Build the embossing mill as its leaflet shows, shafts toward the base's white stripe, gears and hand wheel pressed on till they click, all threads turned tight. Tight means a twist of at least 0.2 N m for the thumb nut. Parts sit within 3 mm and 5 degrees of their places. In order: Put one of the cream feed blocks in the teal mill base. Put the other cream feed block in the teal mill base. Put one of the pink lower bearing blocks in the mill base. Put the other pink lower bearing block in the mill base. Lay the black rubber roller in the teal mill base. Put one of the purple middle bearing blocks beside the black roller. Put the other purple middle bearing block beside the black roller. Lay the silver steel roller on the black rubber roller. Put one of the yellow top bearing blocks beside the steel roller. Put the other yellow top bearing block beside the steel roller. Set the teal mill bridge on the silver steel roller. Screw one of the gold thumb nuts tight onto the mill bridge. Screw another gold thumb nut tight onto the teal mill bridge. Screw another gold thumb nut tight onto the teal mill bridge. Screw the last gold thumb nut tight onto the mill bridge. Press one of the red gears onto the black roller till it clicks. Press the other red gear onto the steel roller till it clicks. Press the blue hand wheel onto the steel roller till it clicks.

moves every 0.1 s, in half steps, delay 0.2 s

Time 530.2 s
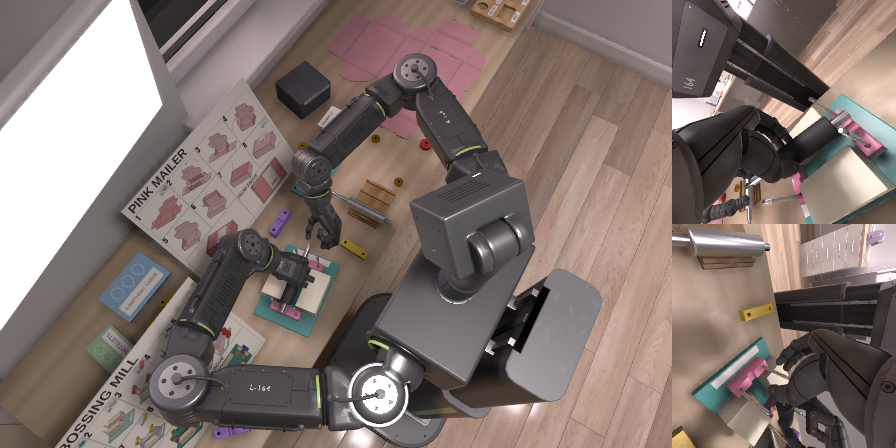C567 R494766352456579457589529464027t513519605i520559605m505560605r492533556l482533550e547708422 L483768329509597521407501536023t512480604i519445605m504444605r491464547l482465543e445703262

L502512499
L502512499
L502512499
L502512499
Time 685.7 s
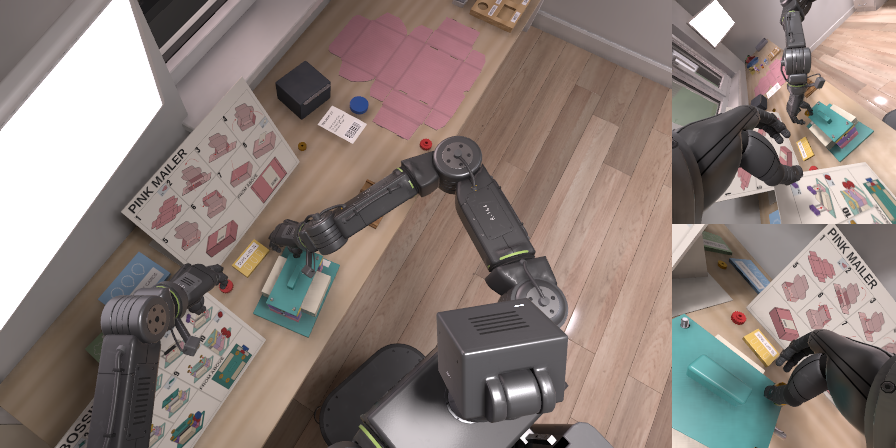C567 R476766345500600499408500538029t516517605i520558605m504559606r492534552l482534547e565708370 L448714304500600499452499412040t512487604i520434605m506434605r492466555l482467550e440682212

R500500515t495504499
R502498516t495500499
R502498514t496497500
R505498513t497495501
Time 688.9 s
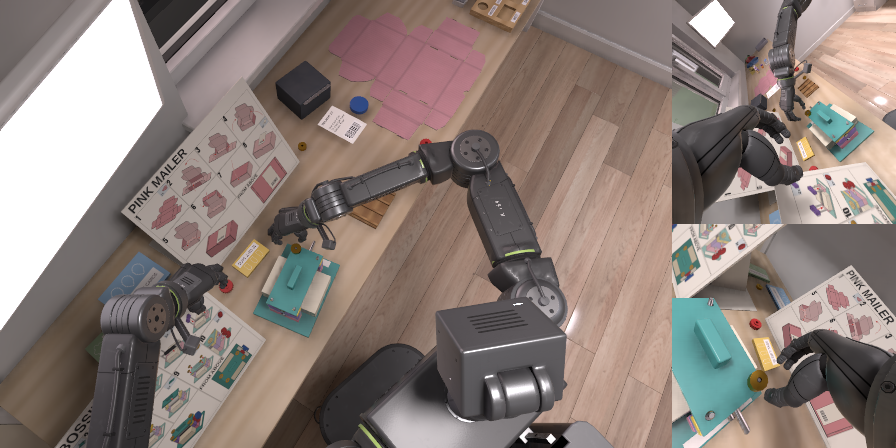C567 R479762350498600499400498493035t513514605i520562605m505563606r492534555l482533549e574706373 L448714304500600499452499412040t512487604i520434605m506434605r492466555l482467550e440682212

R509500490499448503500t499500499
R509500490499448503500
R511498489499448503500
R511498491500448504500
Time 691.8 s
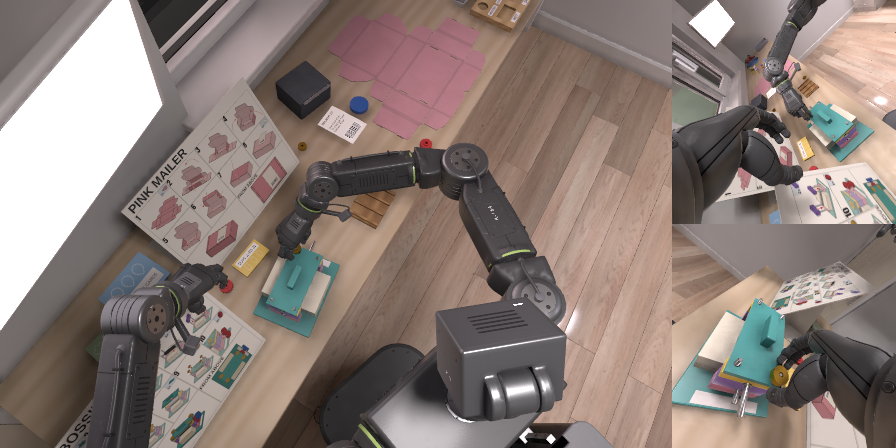C567 R482766346496600496435494424034t512516604i520562605m505563606r492534555l482533549e571716371 L448714304500600499452499412040t512487604i520434605m506434605r492466555l482467550e440682212

Rt500504500i500495500m500494500
Rt500504500i500495500m500494500
Rt500504500i500495500m500496500
Rt500504500i500499500m500500499
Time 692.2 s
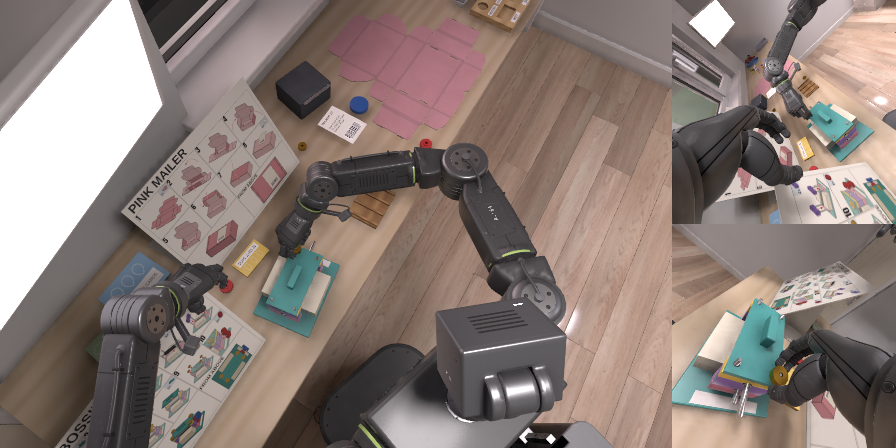C567 R482766346496600496435494424023t512520604i520556606m505556606r492534555l482533549e571716371 L448714304500600499452499412040t512487604i520434605m506434605r492466555l482467550e440682212

Rt500501500i500498499m500497499
Rt501512497i499492498m499491497r500500499
Rt503524491i498485495m499485494r500500497l500500498
Rt504531486i497482493m499482491l501500498
hold
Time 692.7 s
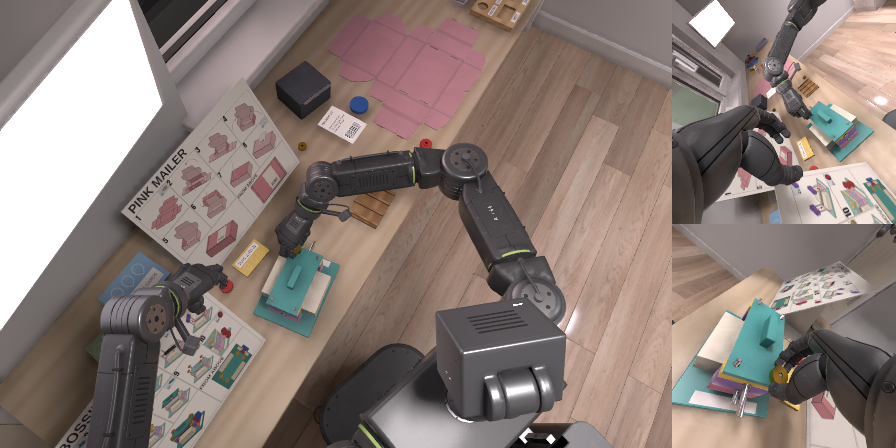C567 R482766346496600496435494424019t512523604i520555606m505555606r492534555l482533549e570716371 L448714304500600499452499412040t512487604i520434605m506434605r492466555l482467550e440682212

Rt504531486i497481493m499482492r500500498l501500498
Rr500500498
Rm501483492r500500498l500500498
hold
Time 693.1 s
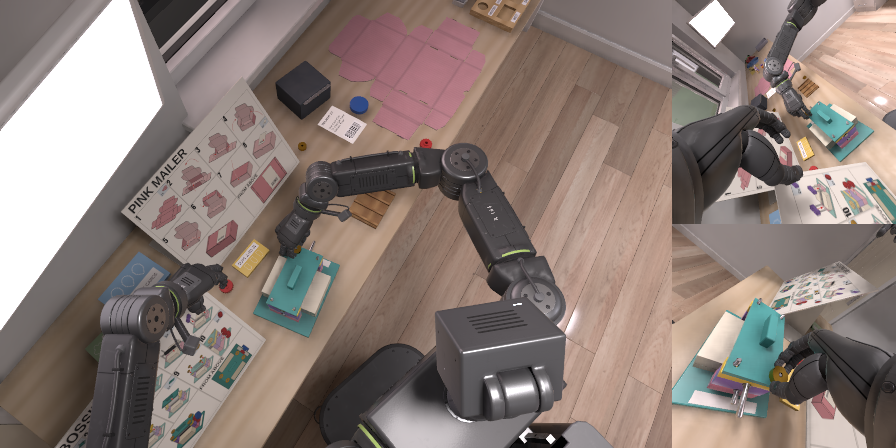C567 R482766346496600496435494424016t512525604i521553605m504552605r492534552l483533547e570716371 L448714304500600499452499412040t512487604i520434605m506434605r492466555l482467550e440682212

Rt504527488i495485494m502485492r500500498l500500498
Rt504529487i494484493r500500498
R506498498500502500500t504531485i494483492m497483491
R504498498500514500500t503524491i496486495m499486494r499501498l500501499
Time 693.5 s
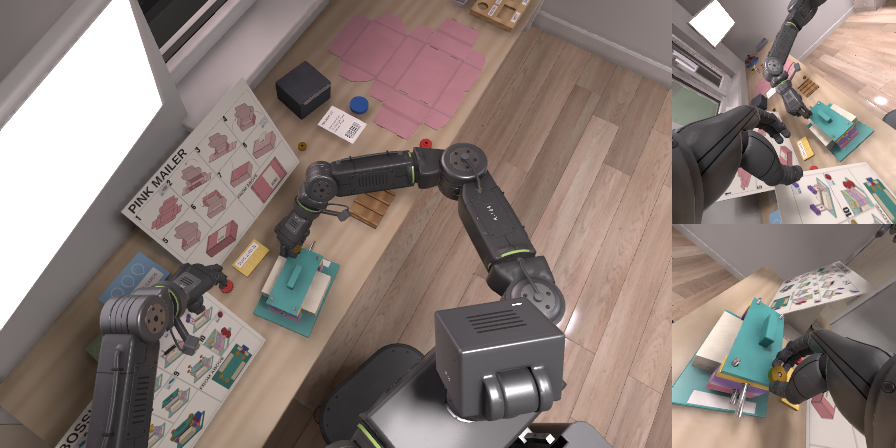C567 R482766347496600496435494424015t513524604i523552606m507553606r492534550l482533545e570716371 L448714304500600499452499412040t512487604i520434605m506434605r492466555l482467550e440682212

R502498499500526500500t504525490i496485494m500485493
R503498501500536500500t505528488i496484493m500484492l500501499
R503498501500540500500t506531486i496482493m500482491r500501499l500501499
R503498501500540500500i497481492
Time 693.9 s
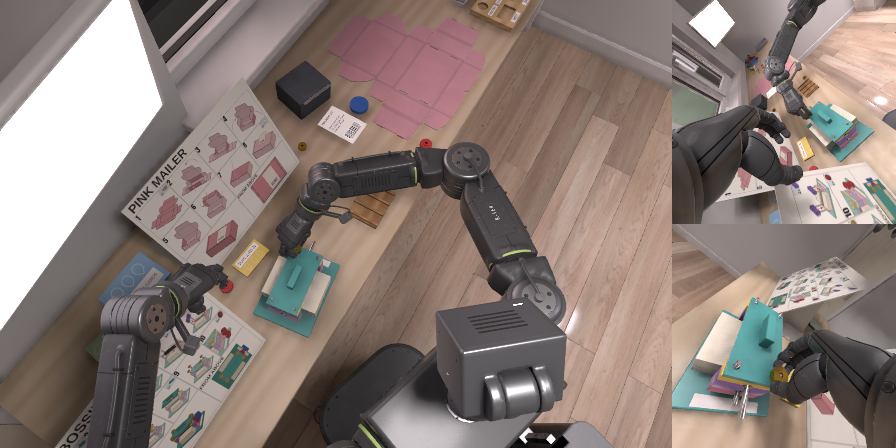C567 R482766346496600496430494429015t511524604i521552606m504553606r492534548l482534544e572716372 L448714304500600499452499412040t512487604i520434605m506434605r492466555l482467550e440682212

R503498501500540500500r500501500
R503498501500540500500r500501500e510474504
R503498501501542502500
R503498501501542502500
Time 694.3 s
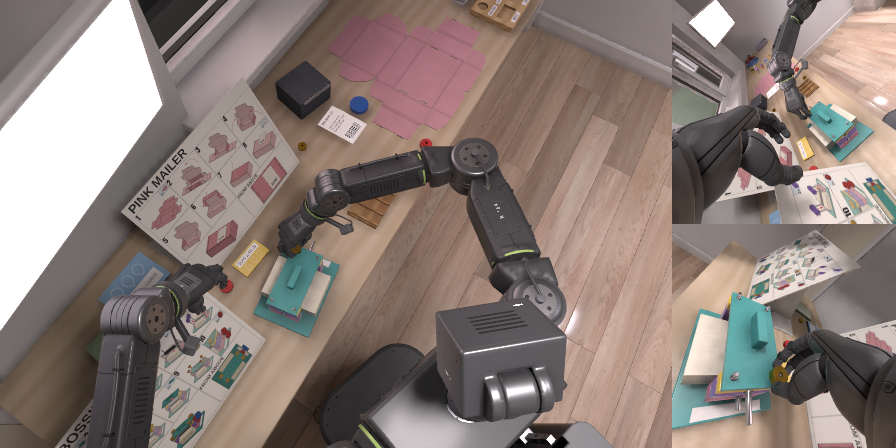C567 R482766346496600497415495448014t509525604i523552605m504553606r492535547l482535543e575713373 L448714304500600499452499412040t512487604i520434605m506434605r492466555l482467550e440682212

R503498501500538500500t510531486i493482492
R502498499500526500500
hold
Rt511531485i499482492
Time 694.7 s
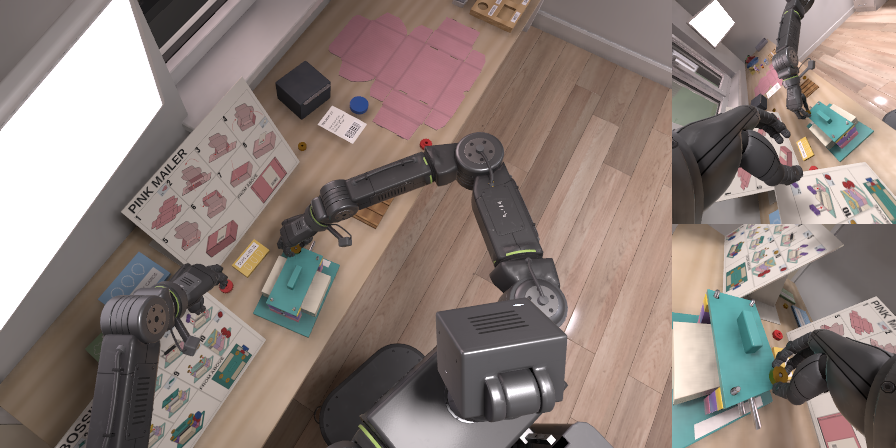C567 R482766346495600498405494470014t508525604i522551605m504553606r492536547l482535543e577709373 L448714304500600499452499412040t512487604i520434605m506434605r492466555l482467550e440681212

R503498503500502500500
hold
R504498498500502500500i496481492m501484492
R504498498500512500500
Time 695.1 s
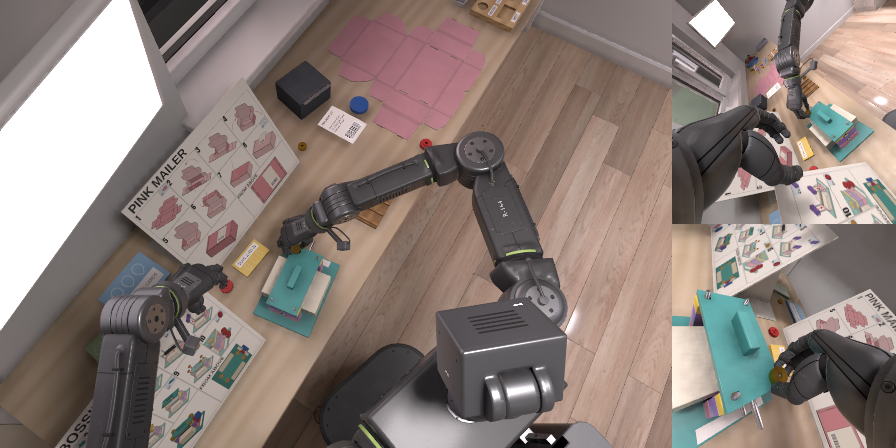C567 R482766346494600499403494476015t510524604i521552605m504552606r492536547l482535543e577708373 L448714304500600499452499412040t512487604i520434605m506434605r492466555l482467550e440681212

R504498498500522500500
R504498498500530500500e496494500
R505498496501530502500
R503498497501522502500t511532485
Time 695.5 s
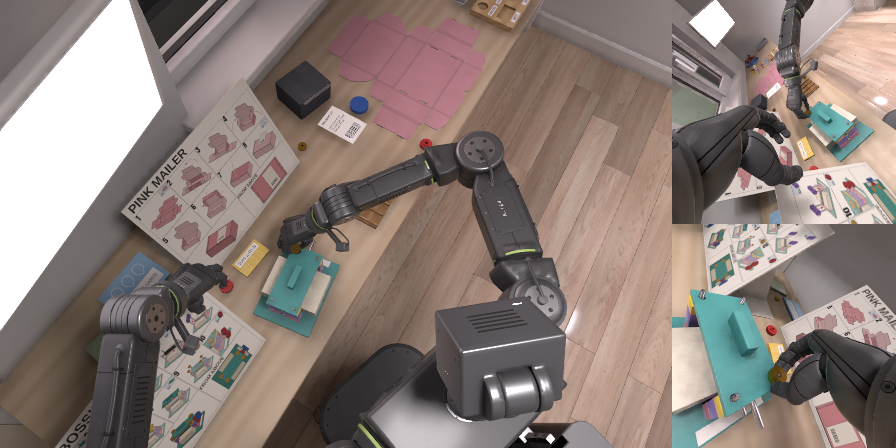C567 R482766347494600499402494482016t510524604i519553605m508552606r492536547l482535543e577708374 L448714304500600499452499412040t512487604i520434605m506434605r492466555l482467550e440681212

R504498498
hold
Rt514532484m496483491
hold
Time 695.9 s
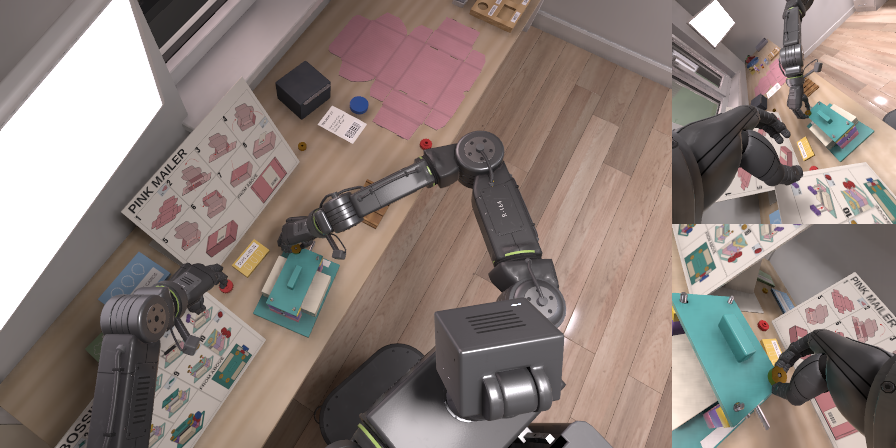C567 R482766347494600500400494495016t509524604i519553605m508553606r492536547l482535543e577708374 L448714304500600499452499412040t512487604i520434605m506434605r492466555l482467550e440682212

R504498498500504500500
R504498498500512500500
R503498497500520500500
R503498497500518500500
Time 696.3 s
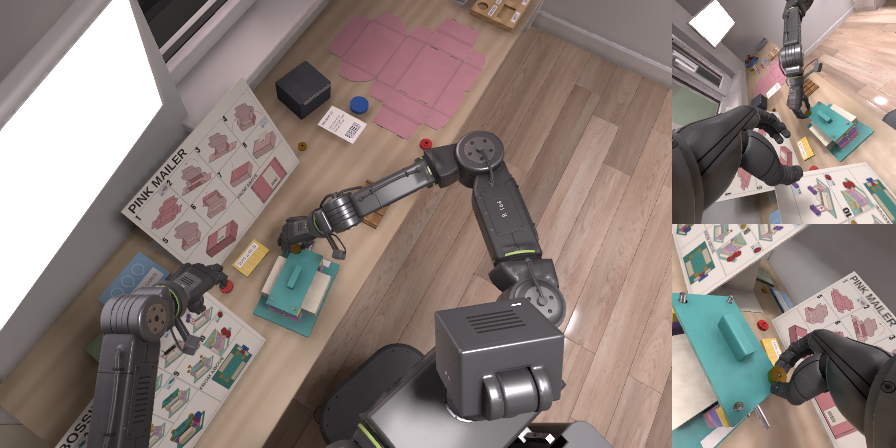C567 R482766347494600500400494496016t511524604i519553605m507552606r492536547l482535543e577708374 L448714304500600499452499412040t512487604i520434605m506434605r492466555l482467550e440682212

hold
hold
hold
R503498497500512500500
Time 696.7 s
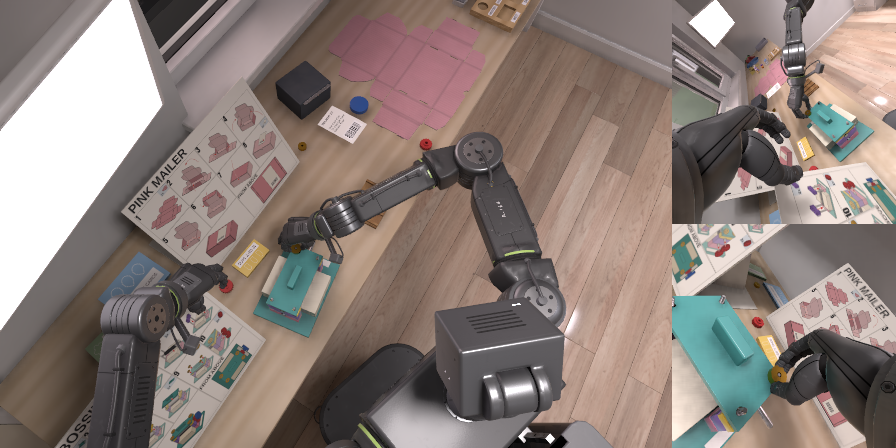C567 R482766347494600500400494505016t511524604i519553605m507552606r492536547l482535543e576709373 L448714304500600499452499412040t512487604i520434605m506434605r492466555l482467550e440682212

R503498497500522500500t513533484i498481492m497483491
R503498497500520500500
R503498497500512500500
hold
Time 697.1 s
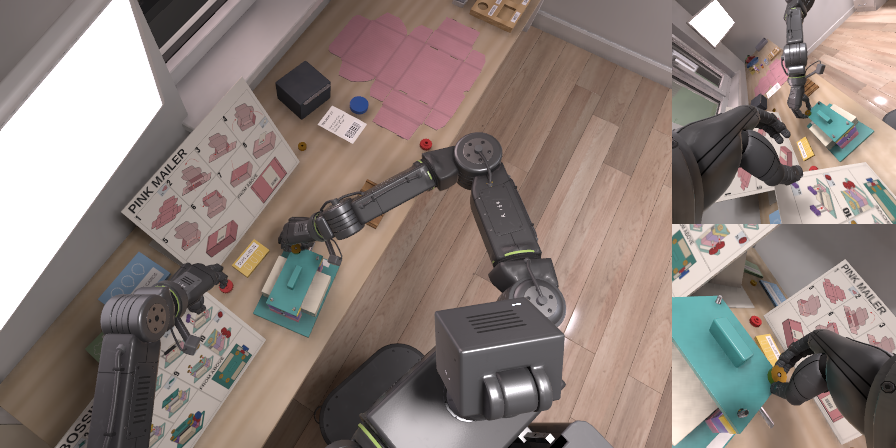C567 R482766347494600501401494510016t511524604i519553605m507552606r492536547l482535543e576709373 L448714304500600499452499412040t512487604i520434605m506434605r492466555l482467550e440682212

hold
hold
R503498497500512500500t514533484
R503498497500522500500
R503498497500520500500
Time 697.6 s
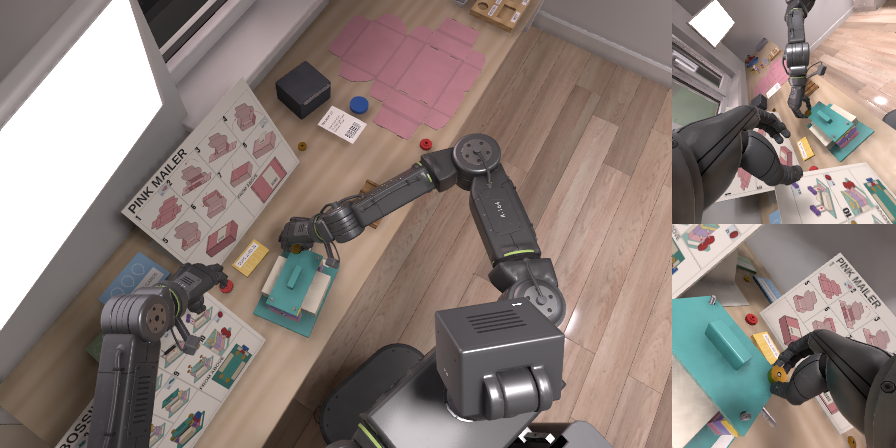C567 R482766347494600501401494515016t511524604i520553605m507552606r492536547l482535543e576710373 L448714304500600499452499412040t512487604i520434605m506434605r492466555l482467550e440682212

hold
hold
hold
R500498496500512500500t515533483
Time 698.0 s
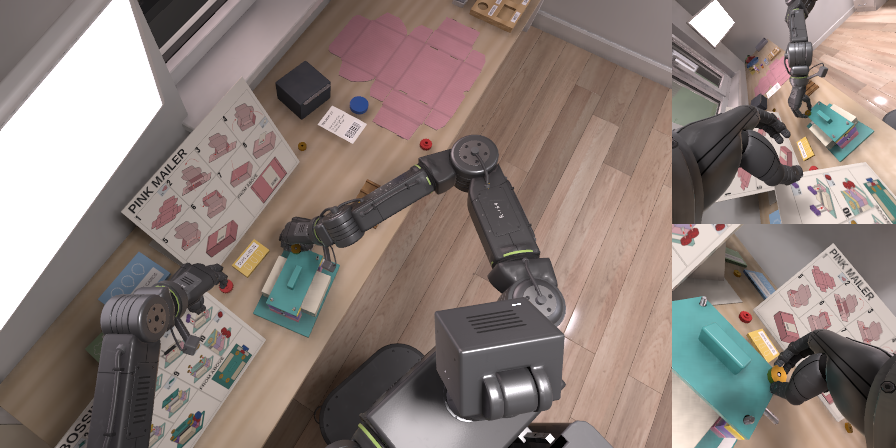C567 R482766347494600502403494524016t511524604i520553605m507552606r492536547l482535543e575711373 L448714304500600499452499412040t512487604i520434605m506434605r492466555l482467550e440682212

R500498496500522500500
R502498495500520500500
hold
hold
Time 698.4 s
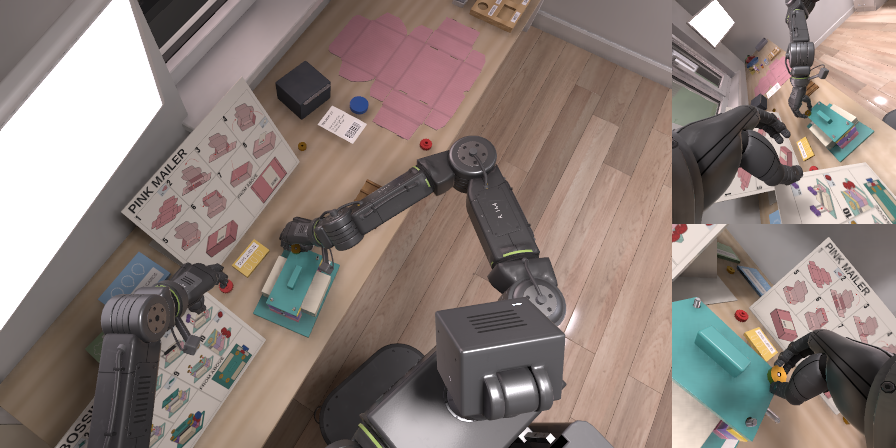C567 R482766347494600502405494531016t512524604i520553605m507552606r492536547l482535543e574712373 L448714304500600499452499412040t512487604i520434605m506434605r492466555l482467550e440682212

hold
R502498499500500500500
hold
hold
hold
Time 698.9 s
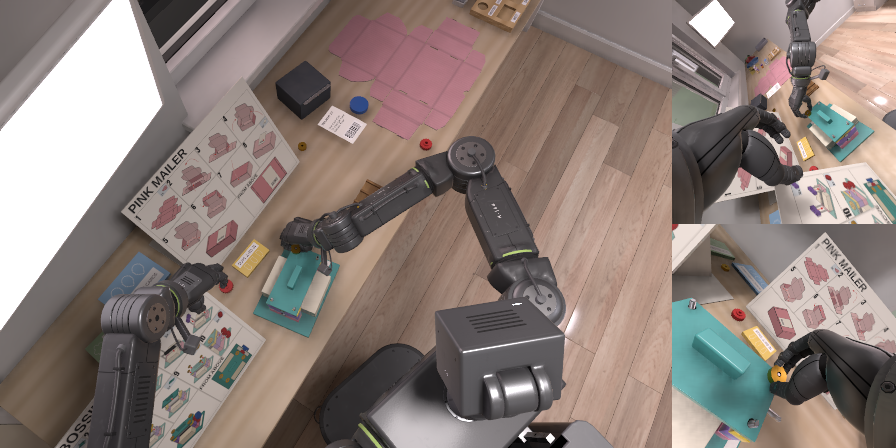C567 R482766347494600502406494533016t512524604i520553605m507552606r492536547l482535543e573712373 L448714304500600499452499412040t512487604i520434605m506434605r492466555l482467550e440682212

R502498499500500500500
hold
hold
hold
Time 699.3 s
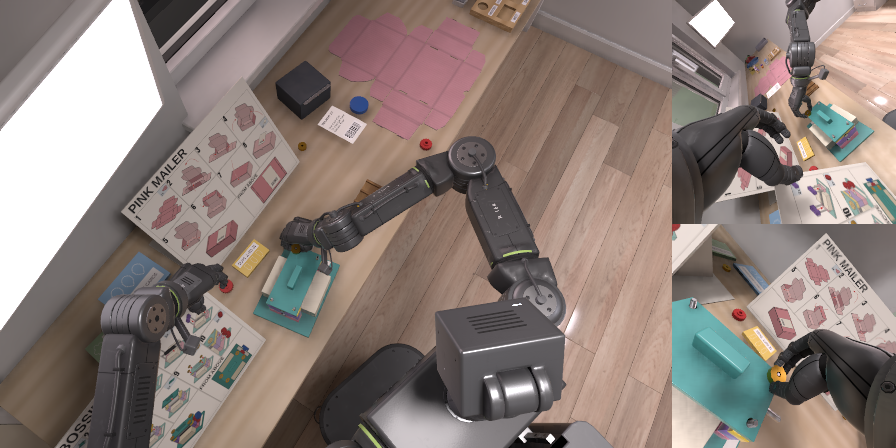C567 R482766347494600502406494532016t512524604i520553605m507552605r492536547l482535543e574712373 L448714304500600499452499412040t512487604i520434605m506434605r492466555l482467550e440682212

Rt513532484
Rt508516495i498491497m498492497
Rt500499500i500501500m500500501
Rm500501500
Rt501499500i500502500m501502500
Rt501499500i500502500m500502499
Rt501497500i500503500m500503500
